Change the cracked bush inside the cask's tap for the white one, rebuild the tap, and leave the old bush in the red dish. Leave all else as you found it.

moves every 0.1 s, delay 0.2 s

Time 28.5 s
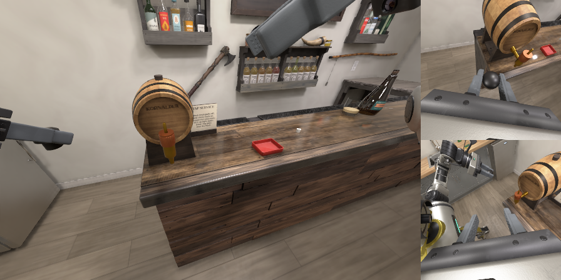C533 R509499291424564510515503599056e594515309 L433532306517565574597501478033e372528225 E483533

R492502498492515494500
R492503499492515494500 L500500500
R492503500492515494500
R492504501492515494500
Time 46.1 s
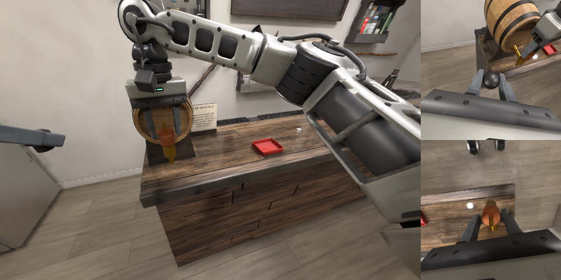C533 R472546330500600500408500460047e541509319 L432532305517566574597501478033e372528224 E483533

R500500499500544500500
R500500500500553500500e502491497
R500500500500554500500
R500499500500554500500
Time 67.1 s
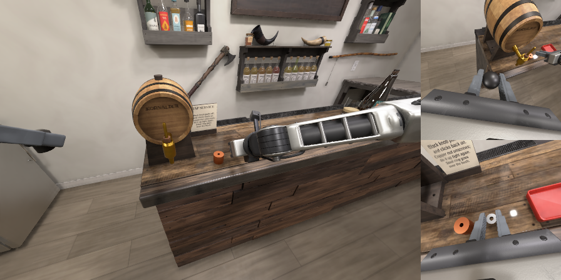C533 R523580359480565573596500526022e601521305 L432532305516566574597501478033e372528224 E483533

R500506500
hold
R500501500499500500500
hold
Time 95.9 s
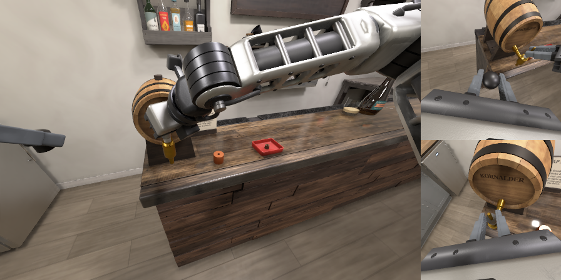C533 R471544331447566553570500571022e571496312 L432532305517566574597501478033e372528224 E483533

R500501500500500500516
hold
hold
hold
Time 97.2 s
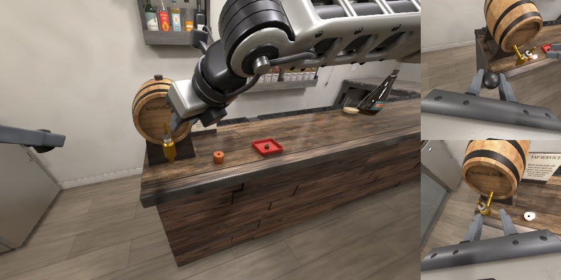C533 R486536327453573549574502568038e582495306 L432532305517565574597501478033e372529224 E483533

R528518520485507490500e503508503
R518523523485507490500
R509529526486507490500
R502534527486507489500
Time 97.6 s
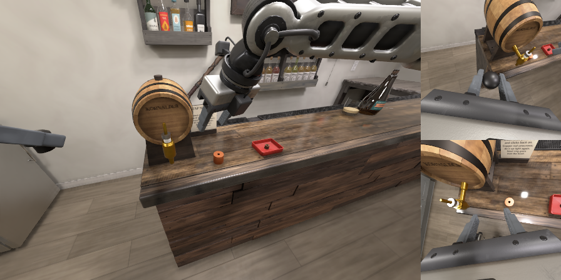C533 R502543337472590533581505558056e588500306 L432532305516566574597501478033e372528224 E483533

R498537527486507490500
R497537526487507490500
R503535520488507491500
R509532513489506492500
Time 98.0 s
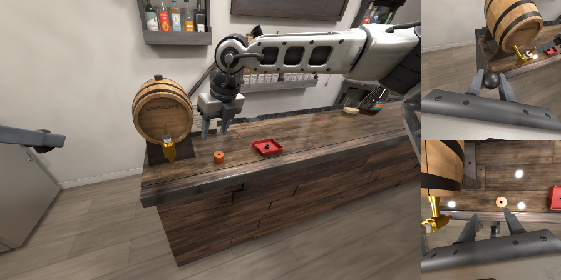C533 R502557347487598517587503549056e579502312 L432532305516566574597501478033e372528224 E483533

R512524508492504494500
R510515503495503496500
R507508501497502498500
R504505501498501499500
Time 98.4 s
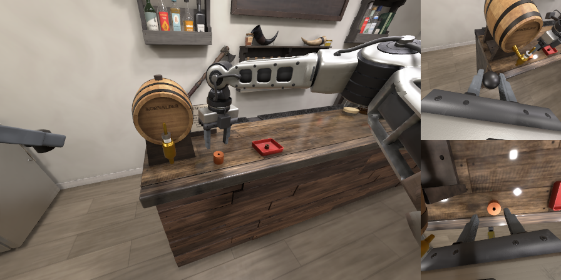C533 R506569352499600503591500542056e570508318 L432532305516566574597501478033e372528224 E483533

hold
R500501500
hold
hold
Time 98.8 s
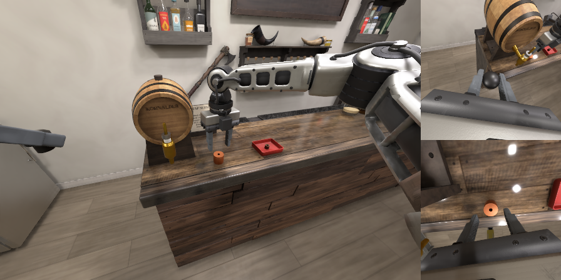C533 R507571353500600500591500541056e570510318 L432532305517566574597501478033e372528224 E483533

hold
R500507500
R500515500
R500519499e499504502
R500518499
R500514500
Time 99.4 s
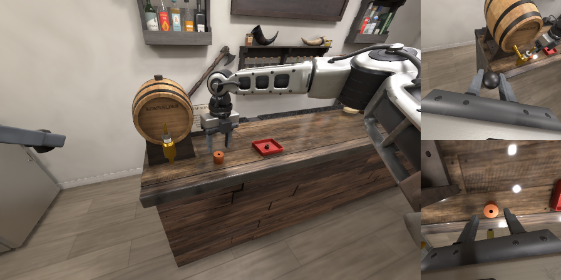C533 R507574353500600500591500541056e570511319 L432532305517566574597501478033e372528224 E483533

R500512500
R500507500
R500502500
hold
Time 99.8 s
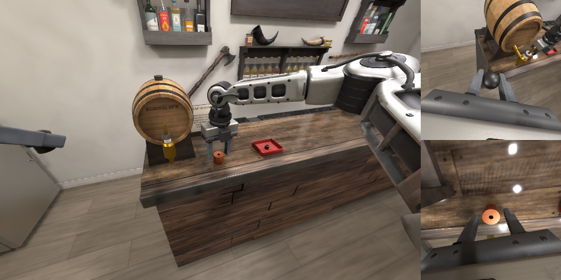C533 R507581352500600500591500541056e570513320 L432533305517566574597501478033e372529224 E483533

R500500500500500500460
R500500500500500500460
R500500500500500500460
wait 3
R500500500500500500462
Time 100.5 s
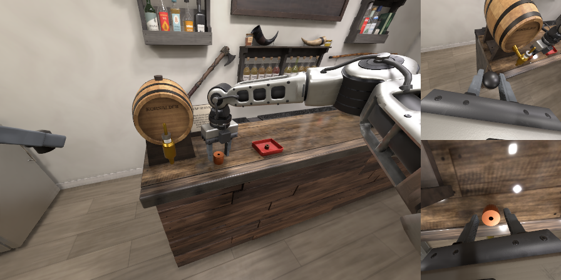C533 R507582352500600500591500541053e570513320 L432533305516566574597501478033e372529224 E483533

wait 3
R500492500
R499482499500499500500
R496472497500495500500
R492466495500491500500
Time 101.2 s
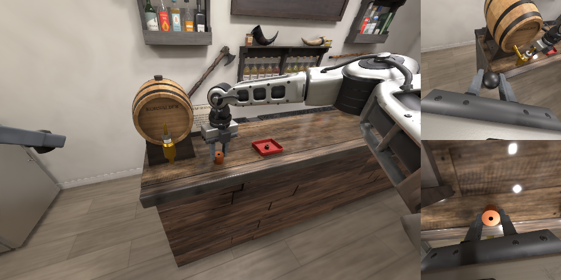C533 R507580352500600500591500541036e570512319 L432533305517566574597501478033e372529224 E483533

R490460492500487500500
R491457488500484500500
R492455485500482500500
R493455483500482500500
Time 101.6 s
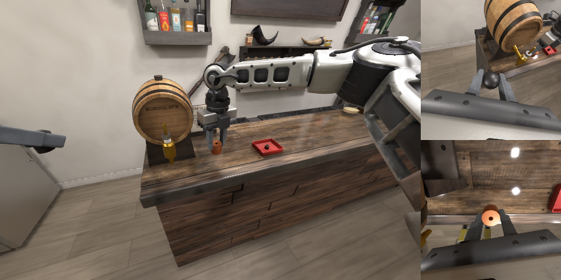C533 R504567350500600500585500552036e569508318 L432533305516566574597501478033e372529224 E483533

R494455483500483500500e495480491
R494456483500483500500e494480490
R492460483500483500500
R487465483500483499500
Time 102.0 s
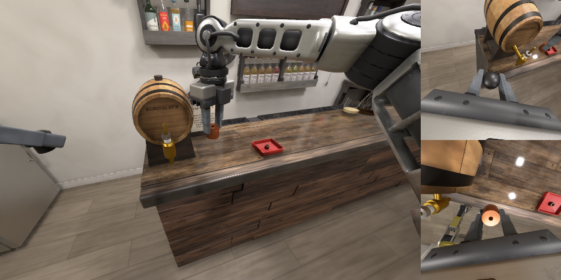C533 R501547343500600500568500573036e567500314 L432533305517566574597501478033e372529224 E483533

R480472485500483499500
R474479486499483500500
R466487489500483500500
R460495490500483500500
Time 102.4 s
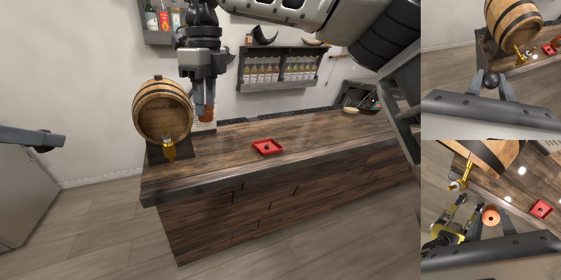C533 R495531336500600501547499588036e561493312 L432532305516566574597501478033e372528224 E483533

R459500491500484500500
R463503493500486501500
R476510496500491501500
R488517498500496500500
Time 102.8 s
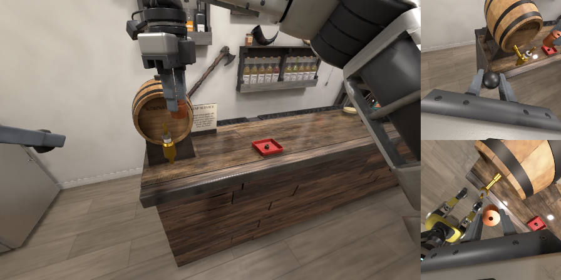C533 R479528331501600500523500597036e545492311 L432532305516566574597501478033e372528224 E483533

R496518500
R499514500
R500509500
R501505500
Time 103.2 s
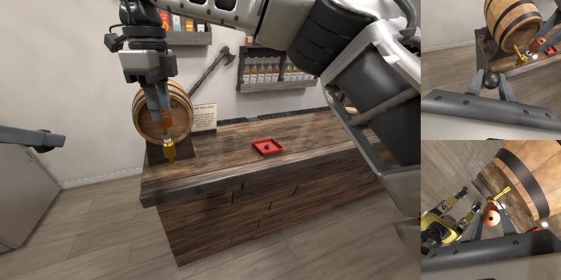C533 R472534330501600500514500599036e540495312 L432532305517566574597501478033e372528224 E483533

R501502500
R500501500
hold
hold
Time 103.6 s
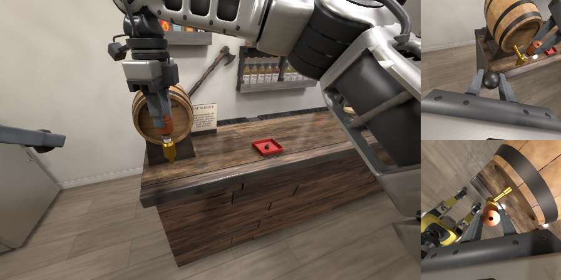C533 R472537330500600500514500599036e540496313 L432532305517566574597501478033e372528224 E483533

hold
R500500500
R500503500
R500505500
R500505500
R500504500e502498499
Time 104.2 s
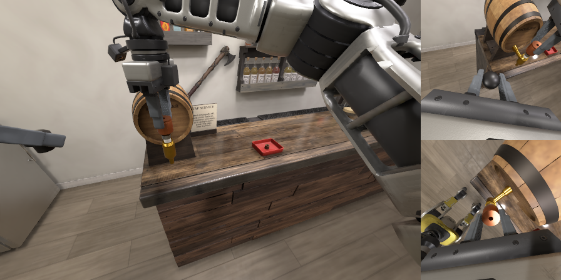C533 R472538330501600500514500599036e541497313 L432532305517566574597501478033e372528224 E483533

R500504500
R500504499
R500505500
R501505500
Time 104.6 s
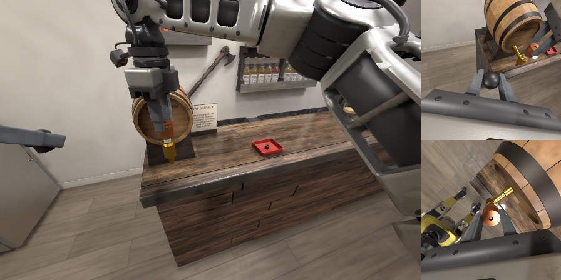C533 R472540330500600500514500599036e541497313 L432533305517566574597501478033e372529224 E483533

R501505500
R500505500
R500505500
R500504500
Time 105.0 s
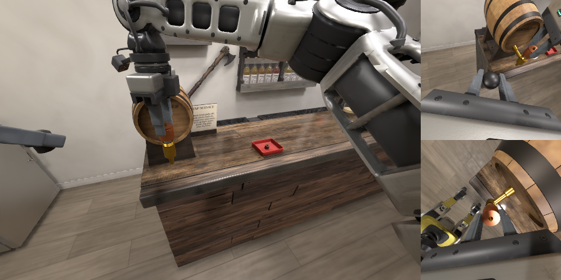C533 R472542330500600500514500599036e541498314 L432533305517566574597501478033e372529224 E483533

R500504500
R500504500
R500504500
R500503500
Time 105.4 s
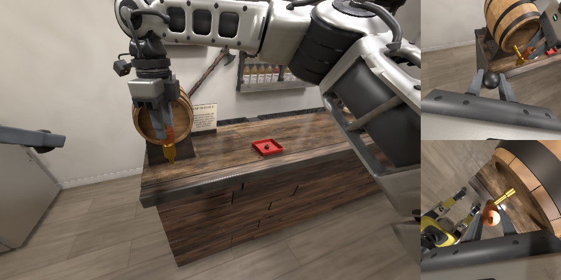C533 R472544330500600500514500599036e542498315 L432533305517566574597501478033e372529224 E483533

R500502500
hold
hold
hold
R500501500500503501500
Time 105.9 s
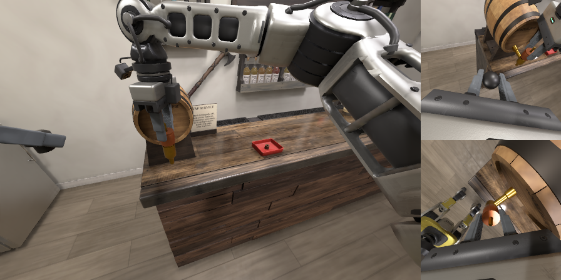C533 R472546330500600500514500599036e542499315 L432533305517566574597501478033e372529224 E483533

R500501500500522501500
R500501500500543500500
R500501500500552500500
R500501500500554500500
R500501500500554500500e499488492
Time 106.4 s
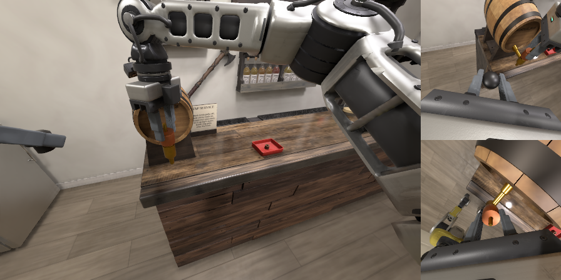C533 R472546330500600500554500584036e542497314 L432533305517566574597501478033e372529224 E483533

R500501500500554500500
R500501500500554500500
R500501500500554500500
R500501500500554500500
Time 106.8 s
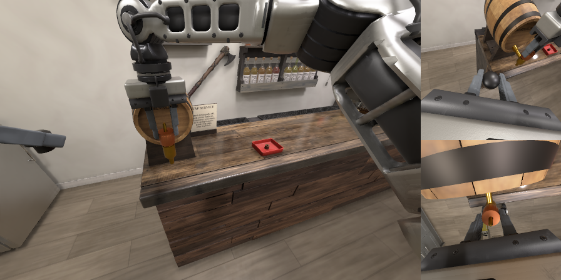C533 R472546330500600500596500527036e542493311 L432533305516566574597501478033e372529224 E483533

R500501500500553500500e497488490
R500500500500553501500
R499501500500550500511
R499500500500531500500
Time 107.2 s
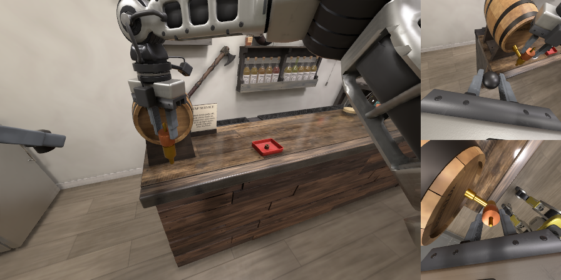C533 R472546330500600500580500440036e540487306 L432532305516566574597501478033e372529224 E483533

R500499500501511501500
hold
R501499500500496500500
R500499500500477500500
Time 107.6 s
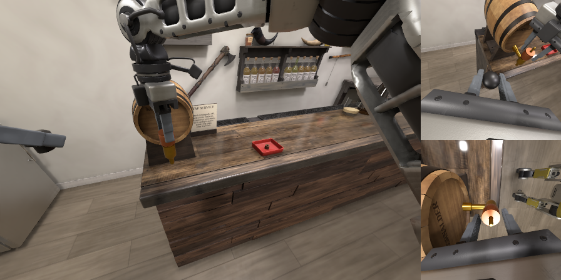C533 R472546330500600500552500415047e540485305 L432533305517566574597501478033e372528224 E483533

R500500500500457500500
R500500501500447500500
R500500501500445499500
R500500500500445500500
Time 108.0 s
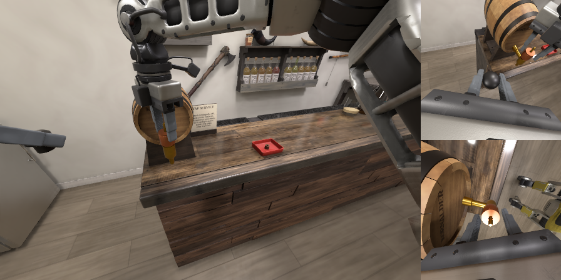C533 R472546330500600500584500445047e541489308 L432533305517566574597501478033e372529224 E483533

R500501500500446500500e502509506
R500501500500446500500
R499500500500446500500
R500500500500446500500
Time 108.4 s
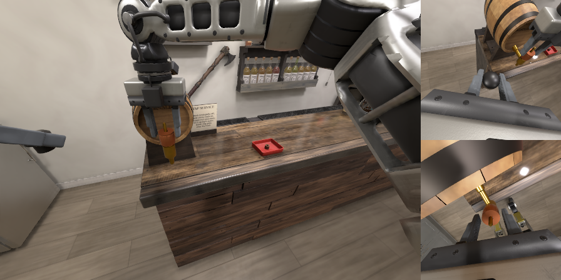C533 R472545330500600500597500525047e542493311 L432532305516566574597501478033e372528224 E483533

R500500500500445500500
R500500500500445500500
R500500500500446500500e501507504
R500500500500446500500
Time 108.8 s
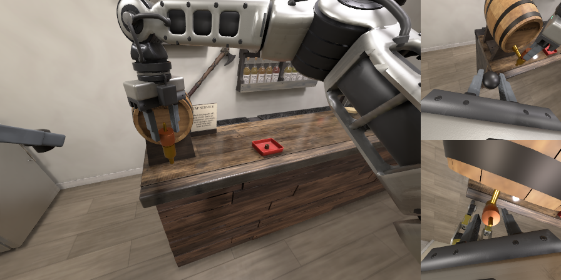C533 R472545330500600500556500583047e542497314 L432532305516566574597501478033e372528224 E483533

R500500500500445500500
R500501500500445500500
R500500500500446500500
R500500500500446500500
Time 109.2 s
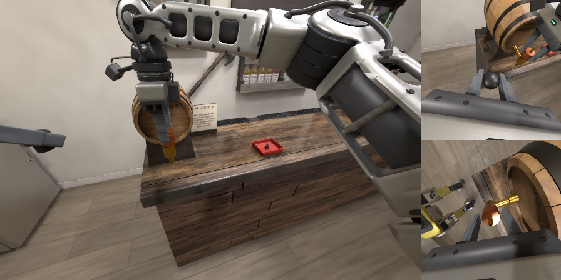C533 R472545330500600500477500597047e542501316 L432532305517566574597501478033e372528224 E483533

R500500500500446500500
R500500500500445500500e500505502
R500500500500445500500
R500500500501446500500
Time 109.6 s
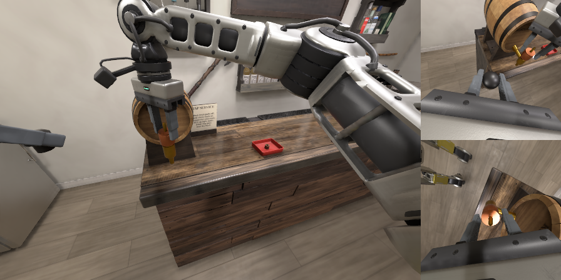C533 R472545330500600500413500549047e542505318 L432532305517566574597501478033e372528224 E483533

R500500500500450500500
R500501500500468500500
hold
R500500500
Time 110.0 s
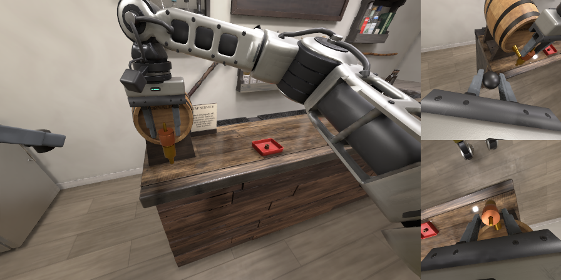C533 R472545330500600500406500466047e541508319 L432532305517566574597501478033e372528224 E483533

R500500500500500500460
R500500500500500500460
R500500500500500500463
hold
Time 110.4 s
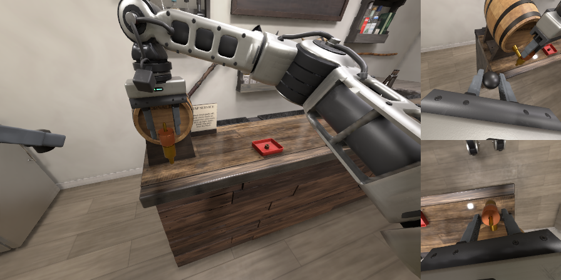C533 R472545330499600500408500461037e541509319 L432532305516566574597501478033e372528224 E483533

R500500500500504500500
R500500500500523500500
R500500500500544500500
R500500500500553500500e501490496
R500500500500554500500
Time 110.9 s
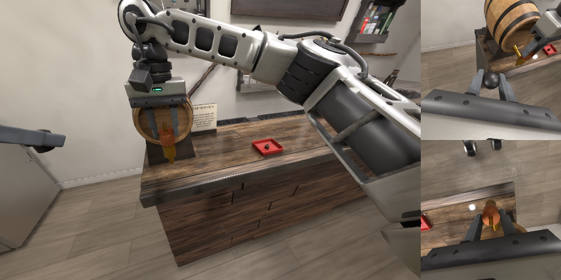C533 R472545330500600500403500475037e541508319 L432532305516566574597501478033e372528224 E483533

R500500500500555500500
R500500500500555500500
R500500500500554500500
R499500500500554500500
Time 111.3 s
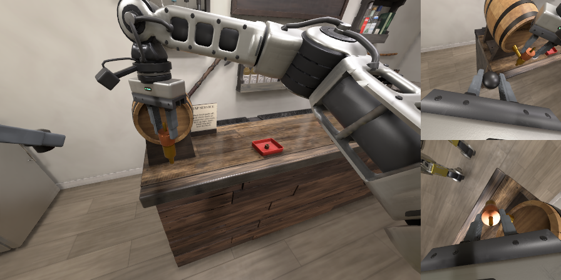C533 R472545330500600500422500562037e542504317 L432532305516566574597501478033e372528224 E483533

R499500500500555501500e501489495
R499500500500555501500
R499500500500554500500
R499500500500554500500
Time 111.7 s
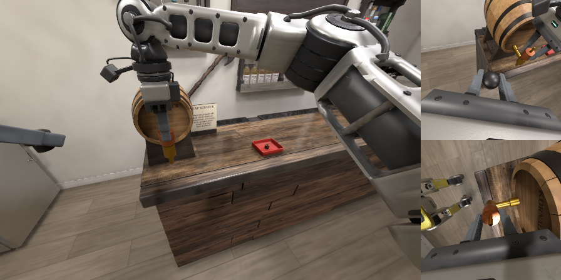C533 R472546330500600500483500598037e542501316 L432532305516566574597501478033e372528224 E483533

R499500500500555501500
R499500500500555501500e500488493
R499500500500554500500
R499500500500554500500
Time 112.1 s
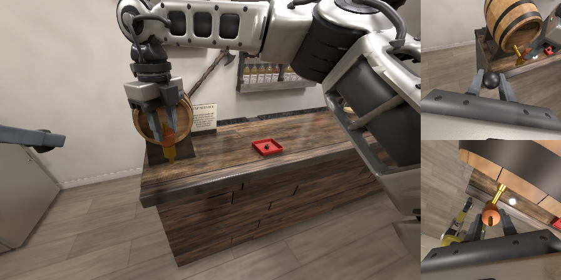C533 R472546330500600500561500579037e542497314 L432532305516566574597501478033e372528224 E483533

R499500500500555500500
R500500500500555500500
R500500500500554501500
R500500500500554501500e497487490
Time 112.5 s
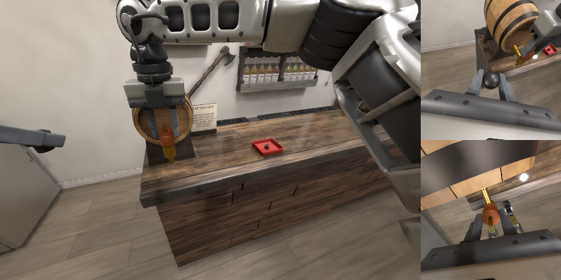C533 R472546330500600500600500498037e541491310 L432532305516566574597501478033e372528224 E483533

R500500500500555500500
R500500500500551500510
R500500500500531500500
R500500501500511500500
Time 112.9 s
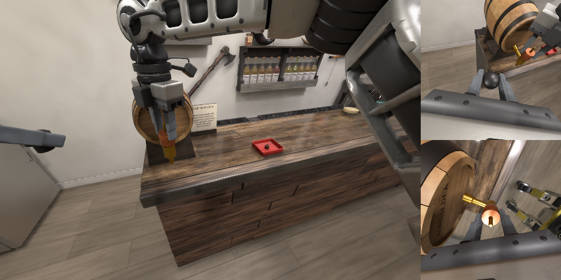C533 R472546330500600500574500432037e540487307 L432532305516566574597501478033e372528224 E483533

hold
R500500500
hold
hold
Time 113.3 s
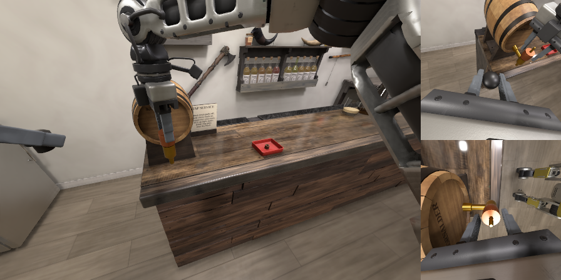C533 R472546330500600500552500415047e540486305 L432532305516566574597501478033e372528224 E483533

hold
R500500500500477500500
R500500500500454500500
R501500501500446500500
R500500500501446500500
R500500500501446500500
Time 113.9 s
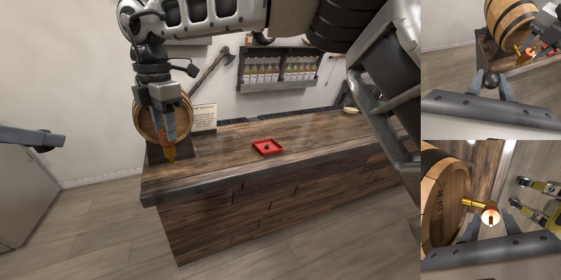C533 R472546330500600500578500437047e540488307 L432532305517566574597501478033e372528224 E483533

R500500500500445500500e502509507
R500500500500445500500
R500500500500446500500
R500500500500446499500
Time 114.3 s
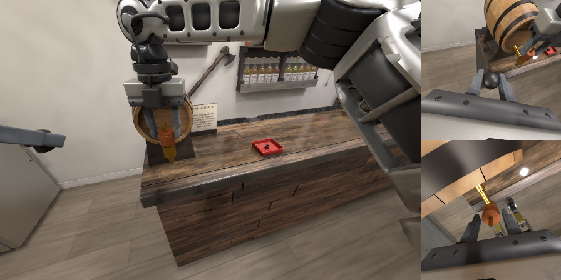C533 R472546330500600500597500525047e542494312 L432532305517566574597501478033e372528224 E483533

R500500500500446500500
R500501500500446500500
R500500500500445500500
R500500500500445500500e501506503
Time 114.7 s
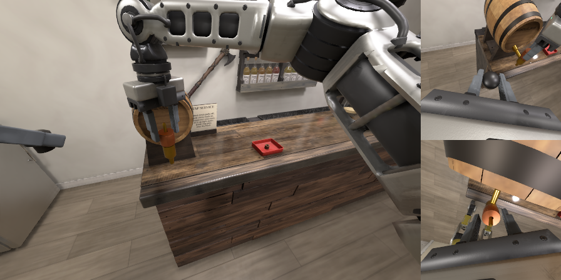C533 R472546330500600500548500588047e542499315 L432532305517566574597501478033e372528224 E483533

R500500500500446500500
R500500500500446500500
R500500500500446500500
R500500500500445500500
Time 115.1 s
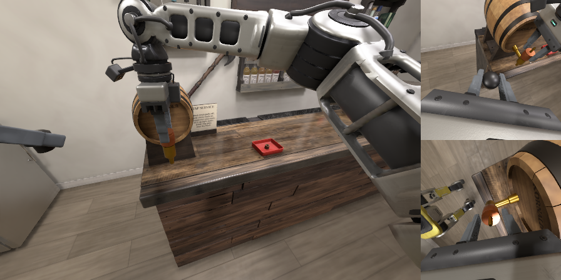C533 R472546330500600500467500594047e542502317 L432532305516566574597501478033e372528224 E483533

R500501500500445500500
R500500500501446500500
R500500500501446500500
R500500500500445499500e499504501
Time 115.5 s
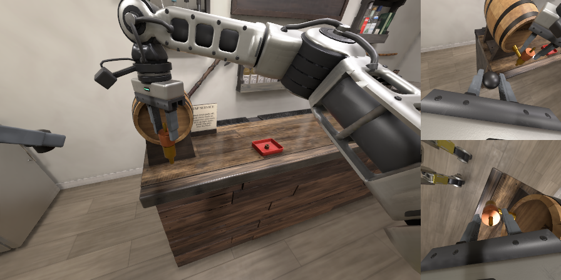C533 R472546330499600500408500540047e542506318 L432532305516566574597501478033e372528224 E483533

R500501500500449499500
R500500500500469500500
R500500500500489500500
hold
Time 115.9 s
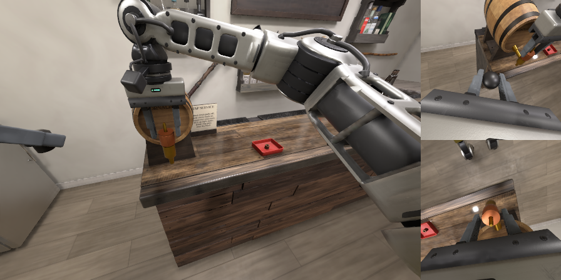C533 R472546330500600500404500471047e541508319 L432532305516566574597501478033e372528224 E483533

R500500500500500500460
R500500500500501500460
R500500500500501500460
R500500500500500500490
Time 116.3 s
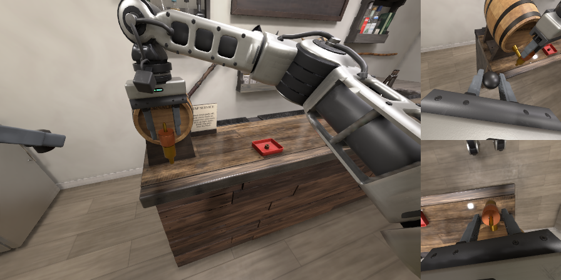C533 R472546330500600500408500461045e541508319 L432532305517566574597501478033e372528224 E483533

R500500500500504500490
R500500500500523500490
R500500500500543500500
R500500500500552500500
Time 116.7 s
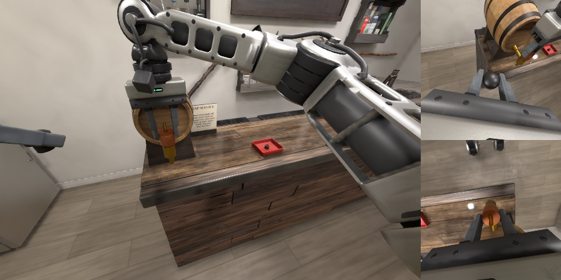C533 R472546330500600500407500464037e541508319 L432532305517566574597501478033e372528224 E483533

R500500500500554500500
R500500500500555500500e502491496
R500500500500555500500
R500500500500555501500
